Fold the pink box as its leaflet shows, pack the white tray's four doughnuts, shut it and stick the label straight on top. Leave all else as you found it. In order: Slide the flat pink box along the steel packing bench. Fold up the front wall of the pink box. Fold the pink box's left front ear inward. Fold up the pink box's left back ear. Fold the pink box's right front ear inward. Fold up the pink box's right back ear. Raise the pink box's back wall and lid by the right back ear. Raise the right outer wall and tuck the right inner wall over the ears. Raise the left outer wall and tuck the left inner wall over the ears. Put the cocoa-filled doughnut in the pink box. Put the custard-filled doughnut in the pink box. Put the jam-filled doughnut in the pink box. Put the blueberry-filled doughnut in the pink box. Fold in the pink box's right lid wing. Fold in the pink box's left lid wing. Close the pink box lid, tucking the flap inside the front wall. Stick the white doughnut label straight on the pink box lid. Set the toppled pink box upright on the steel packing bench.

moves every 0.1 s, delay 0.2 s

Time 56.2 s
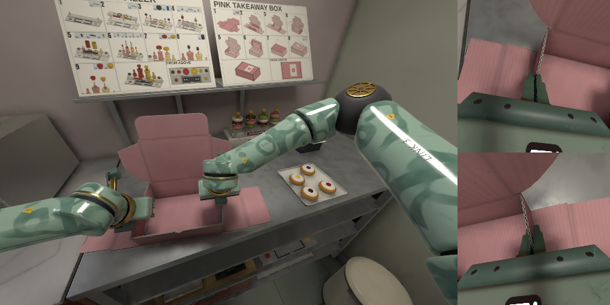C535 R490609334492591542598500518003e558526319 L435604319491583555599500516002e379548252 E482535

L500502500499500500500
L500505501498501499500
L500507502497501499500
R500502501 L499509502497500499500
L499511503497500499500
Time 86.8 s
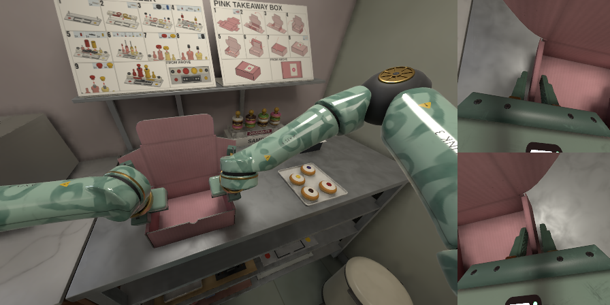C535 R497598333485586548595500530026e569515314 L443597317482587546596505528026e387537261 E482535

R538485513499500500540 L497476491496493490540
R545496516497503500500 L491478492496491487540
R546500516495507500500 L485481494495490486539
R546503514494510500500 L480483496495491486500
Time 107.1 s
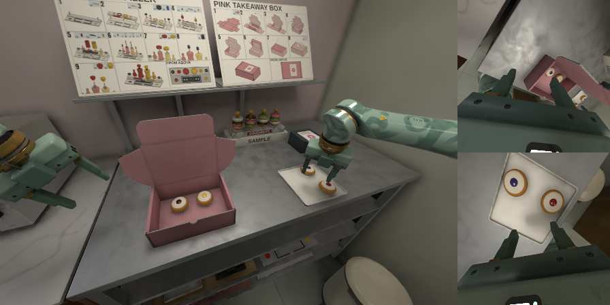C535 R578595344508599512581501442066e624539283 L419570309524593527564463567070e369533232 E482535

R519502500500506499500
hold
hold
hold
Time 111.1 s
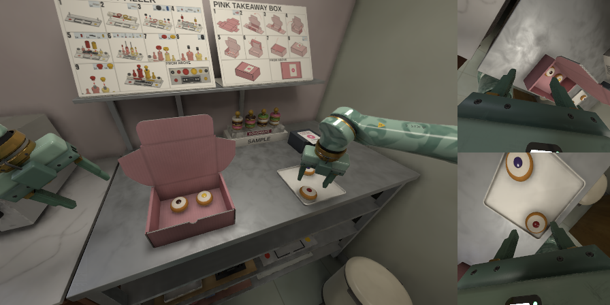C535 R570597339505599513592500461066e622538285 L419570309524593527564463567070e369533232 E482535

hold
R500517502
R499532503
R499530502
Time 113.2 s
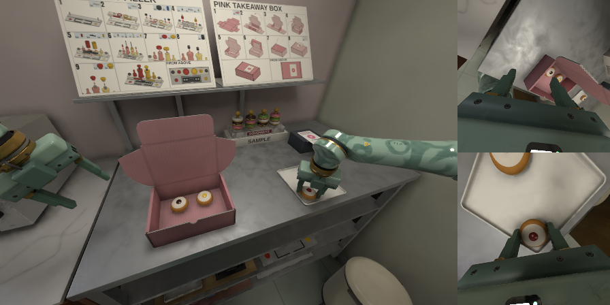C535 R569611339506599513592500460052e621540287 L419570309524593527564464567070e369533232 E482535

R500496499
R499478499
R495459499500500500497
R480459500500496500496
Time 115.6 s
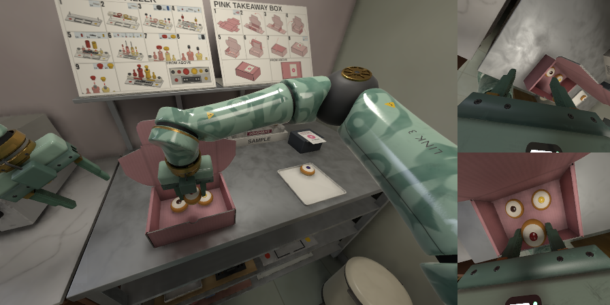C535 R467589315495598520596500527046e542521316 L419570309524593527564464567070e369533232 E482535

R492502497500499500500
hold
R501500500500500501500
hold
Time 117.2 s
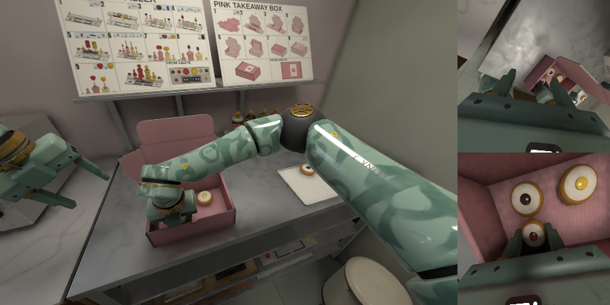C535 R462611313494598520596500529046e533535317 L419570309524593527564464567070e369533232 E482535

R500499500
hold
R500496500
R501477499
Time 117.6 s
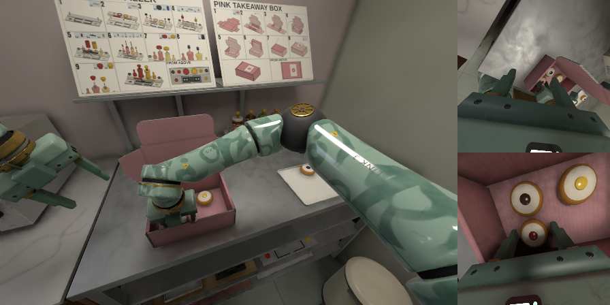C535 R462611313494598520596500529066e533534317 L419570309524593527564464567070e369533232 E482535

R502456499e507477498
R505447501
R511452504
R526468511
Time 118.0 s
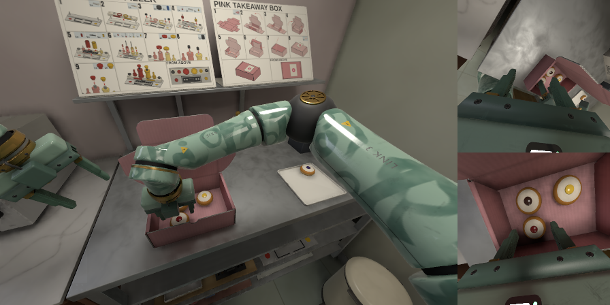C535 R464593314493598520596501529066e536526316 L419570309524593527564463567070e369533232 E482535

R541484518
R549495522
R550499522500501499500
R549501522501504499500
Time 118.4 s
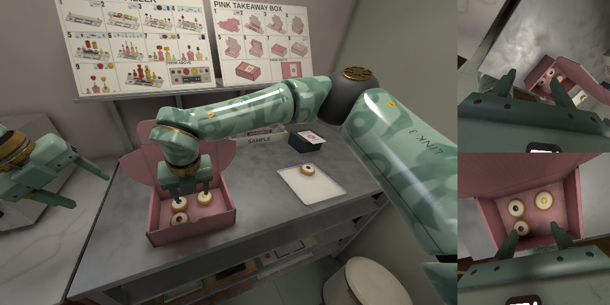C535 R479586321493598520596501529066e553520317 L419570309524593527564463567070e369533232 E482535

R549501522502507500500
R550501522502508500500
R549501522501507499500
R549501522501507499500
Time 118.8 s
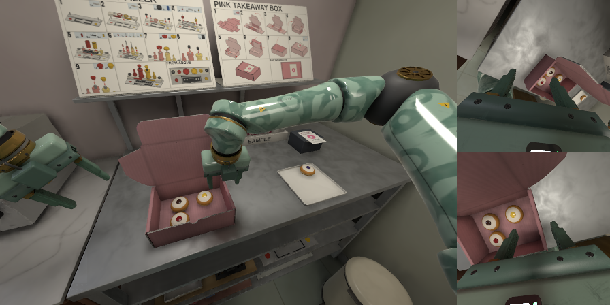C535 R500587330495597522598500520066e574520315 L419570309524593527564463567070e369533232 E482535

R549501522502508499500
R550502523502508500500
R549503523502508500500
R549505523502508499500
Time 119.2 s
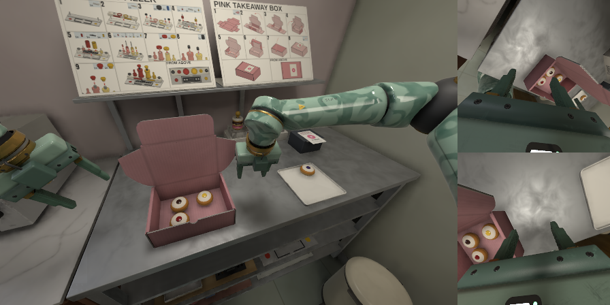C535 R522587340498597525600500510066e592523309 L419570309524593527564463567070e369533232 E482535

R548506523501508499500
R548507524501508500500
R548508523502508500500
R548508523502508499500
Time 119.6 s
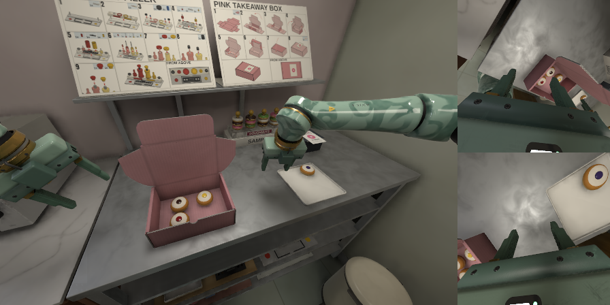C535 R543590351501596526600500498066e606528301 L419570309524593527564463567070e369533232 E482535

R548508523502507499500
R547507524502507500500
R547507524502508500500
R547508523502508500500
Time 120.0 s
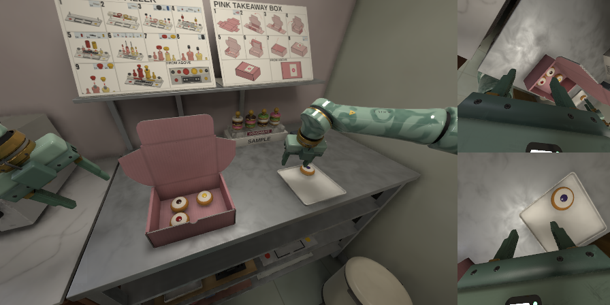C535 R564594361504596528599500487066e614533295 L419570309524593527564463567070e369533232 E482535

R544507521502507500500
R527503513502504499500
R508500504
hold
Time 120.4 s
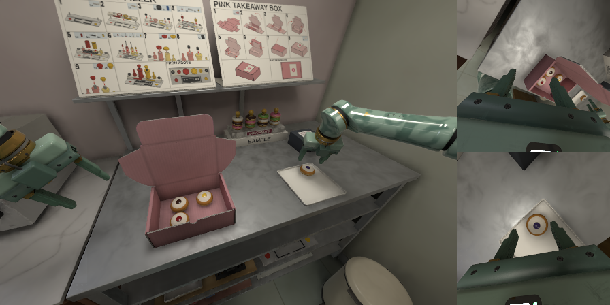C535 R582597369507595530597500477066e616536292 L419570309524593527564464567070e369533232 E482535

R499499500500500500500
hold
hold
hold
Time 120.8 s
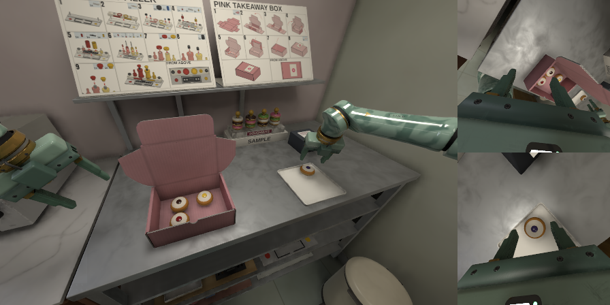C535 R582597369507595530597500477066e616536292 L419570309524593527564464567070e369533232 E482535

hold
R499500499
hold
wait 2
R499516500
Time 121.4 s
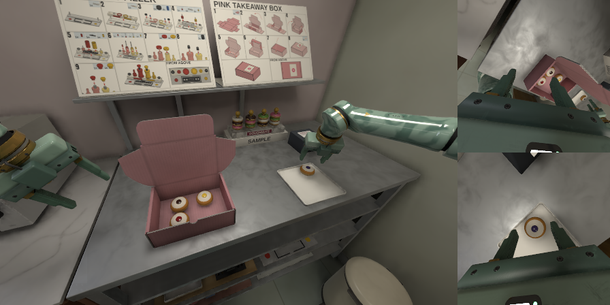C535 R582597369507595530597500477066e616536292 L419570309524593527564464567070e369533232 E482535

R498532500
R499531500
R500521500500500500497
R500512499500500500496
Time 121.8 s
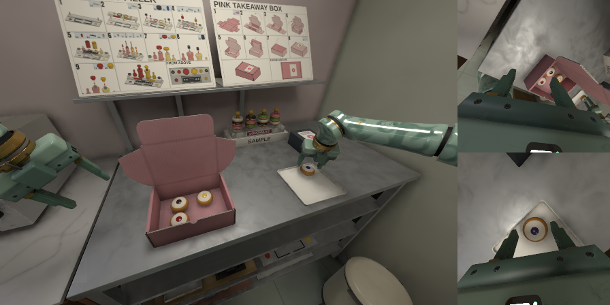C535 R581607369507595530597500477066e616539294 L419570309524593527564464567070e369533232 E482535

R500506499
hold
hold
R500499499501500500497
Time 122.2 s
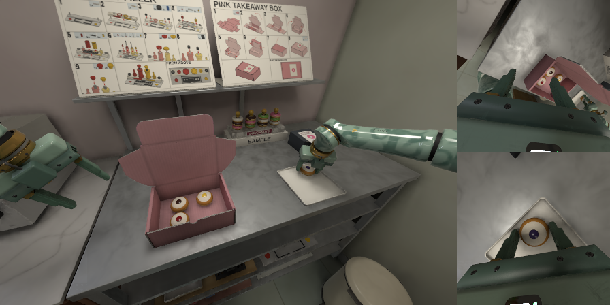C535 R581611369507595530597500477062e615540294 L419570309524593527564464567070e369533232 E482535

R500499499501500500496
hold
R500499500500500500497
hold
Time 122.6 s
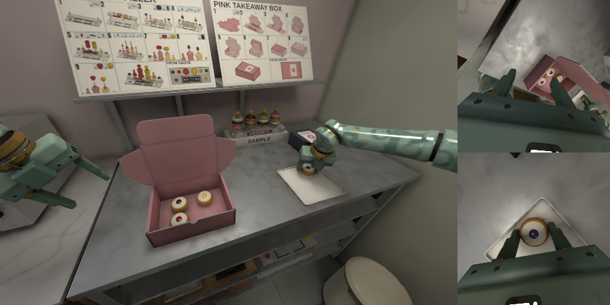C535 R581611369507595531597500477058e615540294 L419570309524593527564464567070e369533232 E482535

R500499499500500500497
hold
hold
R500500500
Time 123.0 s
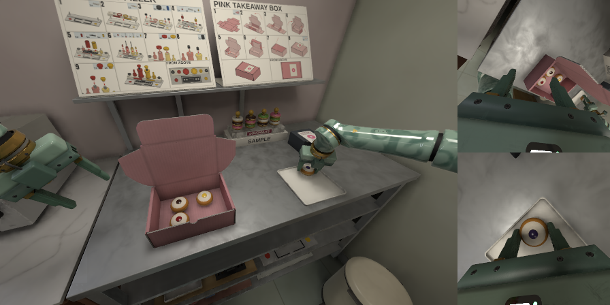C535 R581611369507595530597500477053e615540294 L419570309524593527564464567070e369533232 E482535

R500500500500500500497
R500499500500500500496
hold
hold
R499478498e502491497
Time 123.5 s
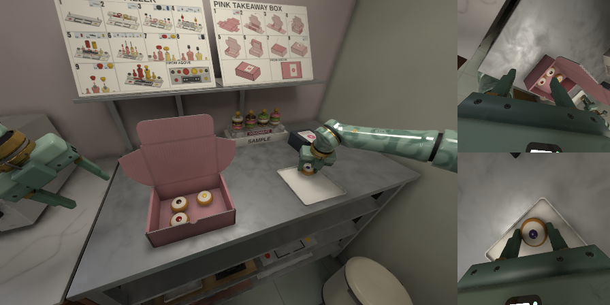C535 R581611369507595530597500477050e615540294 L419570309524593527564464567070e369533232 E482535

R495458496500500500497e502484496
R482458489500498500496
R468471483499495500500
R460483480499493500500
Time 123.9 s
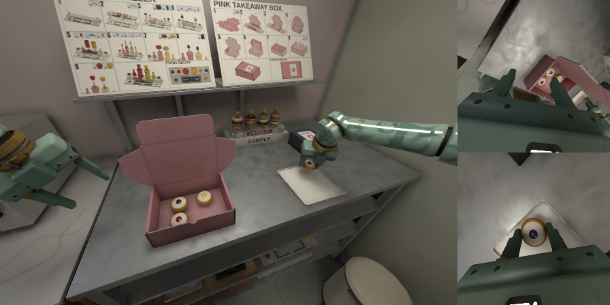C535 R577598368507595531598500478047e616535293 L419570309524593527564464567070e369533233 E482535

R456490478500492500500
R454492476500492500500
R455492476500493500500
R454492476500493500500
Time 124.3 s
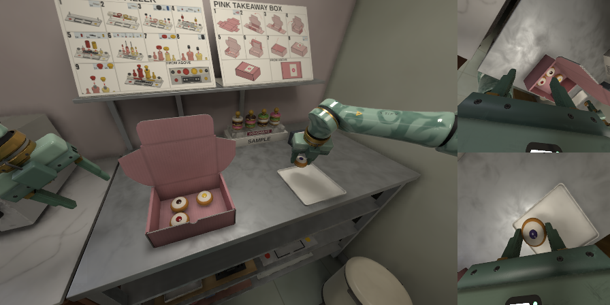C535 R559593358504595531599500489046e613532296 L419570309524593527564464567070e369533232 E482535

R454493476499492500500
R454493476499492500500
R455493477500493501500
R455494477500493501500e473487515
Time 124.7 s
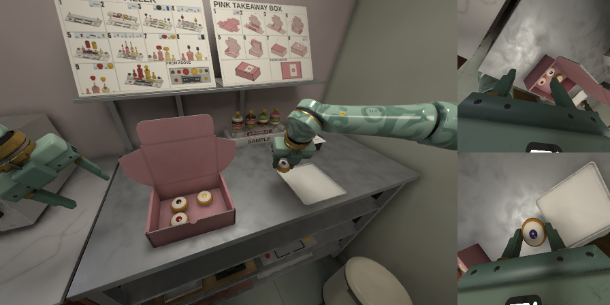C535 R541590349501595531600499499046e604528302 L419570309524593527564464567070e369533232 E482535

R454496476500492500500
R455497475500492500500
R455497475499493501500
R455498475499493501500
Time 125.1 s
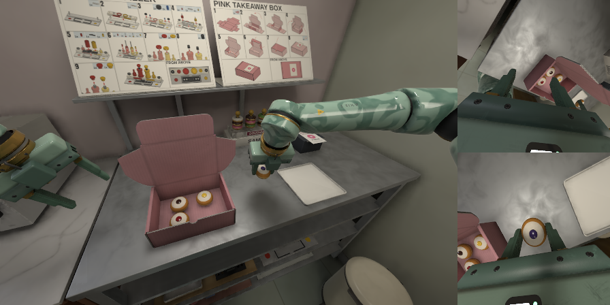C535 R519587338497595531599499512046e591522309 L419569309524593527564464568070e369533232 E482535

R455499475500493500500
R456499475500493500500
R456500475500493501500
R456505477500494501500
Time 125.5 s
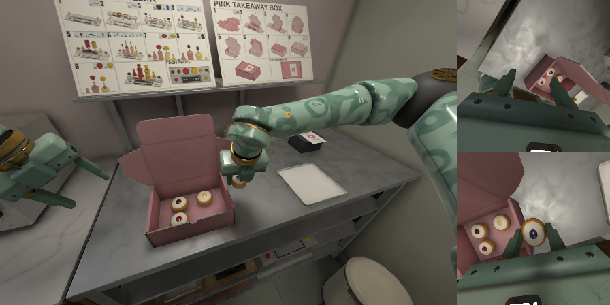C535 R501587328494595531598499521046e573519315 L419569309524593527564464567070e369533232 E482535

R460510482500496500500
R475507490
R492502496500499501500
hold
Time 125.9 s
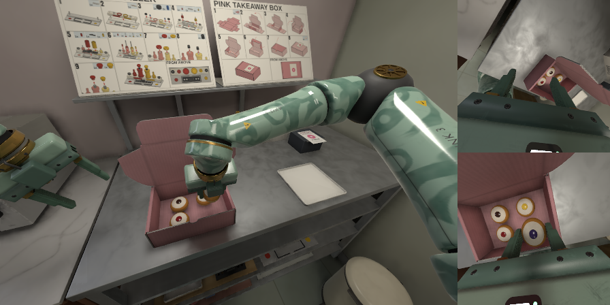C535 R483589319492595530596499528046e556520317 L419570309524593527564464568070e369533232 E482535

hold
hold
hold
hold
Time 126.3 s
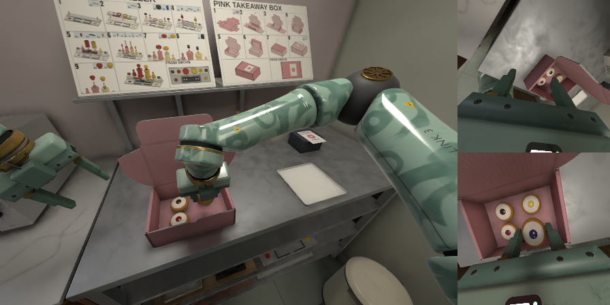C535 R482590319491595530596500528046e556520317 L419569309524593527564464567070e369533232 E482535

R501500501
hold
hold
hold
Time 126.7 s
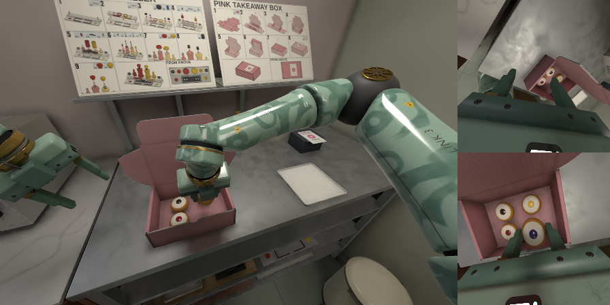C535 R482590319491595530596500528046e556520317 L419569309524593527564464567070e369533232 E482535

R501516499
R501533500
R500540500
R500538500
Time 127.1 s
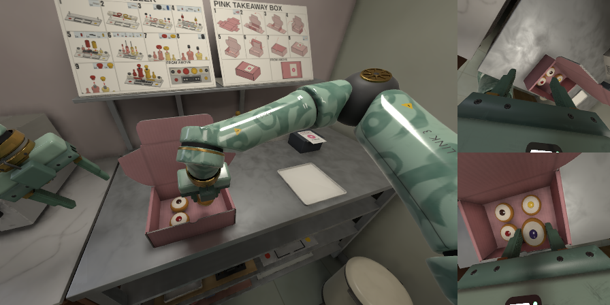C535 R483595319491595530596500528046e555524318 L419569309524593527564463567070e369533232 E482535

R500530500
R500519500
R500508499
R500501499
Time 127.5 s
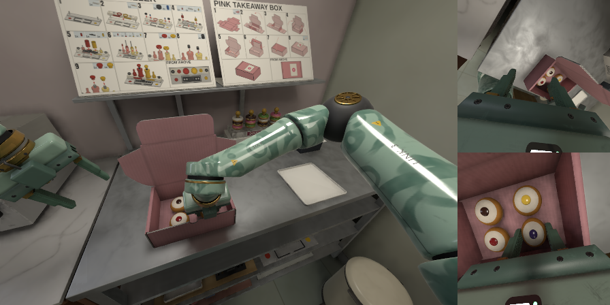C535 R483610320491595530596500528046e553532320 L419569309524593527564464567070e369533232 E482535

hold
hold
R500500500500500500520 L502495503498496494500
R500497500 L504491507496492488500
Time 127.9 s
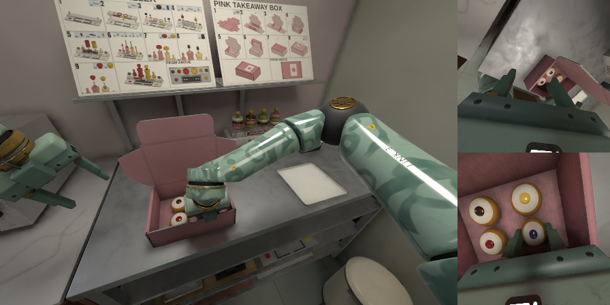C535 R482611319491595530596500529046e553533320 L419569309524593527564464567070e369533232 E482535

R500479499 L505490509495490486500
R501460499499501500500 L505490509495490485500
R501450499495505503500 L505490508495490485500
R500451498490509505470 L505490508495490486500
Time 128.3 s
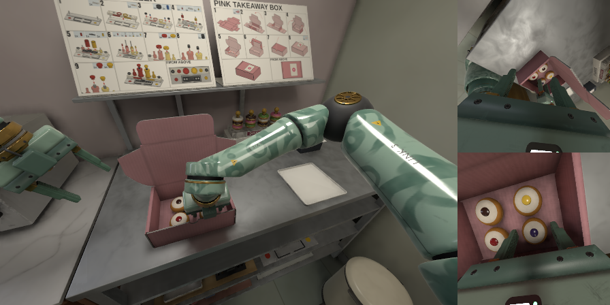C535 R482602319491595529596500528066e554527319 L421565312539589525546458578070e370533234 E482535

R501462499488511506500 L505490509495491486500
R502475500487512507500 L505490509495491486500
R505483503487513507500 L505490508496490486500
R510487505487513506500 L505490508496490486500
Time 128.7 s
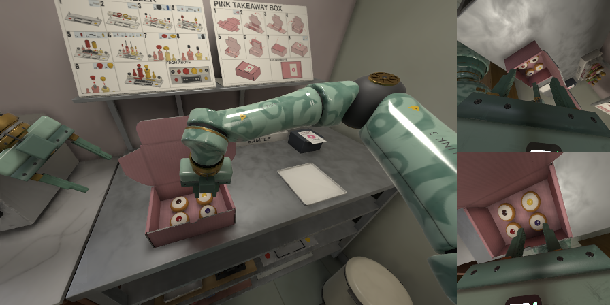C535 R483585319486598515599512511036e562523318 L423561316554581525525457587070e370534236 E482535

R514491506488512506500 L505490508495490485500
R516494508488512507500 L505490508495491485500
R517496509488512507500 L505490509495491486500
R518497508488512507500 L505490509495490486500
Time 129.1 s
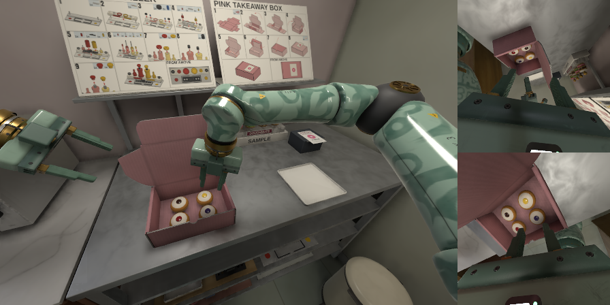C535 R488581322478597500597522489036e573527317 L425557320566569529502460592070e370536236 E482535

R518497508488512506500 L505490508495490486500
R517496508488512506500 L505490508496490486500
R517496508487512507500 L504490508496490486500e499511499
R517496508487511507500 L505490508495491486500e500514501
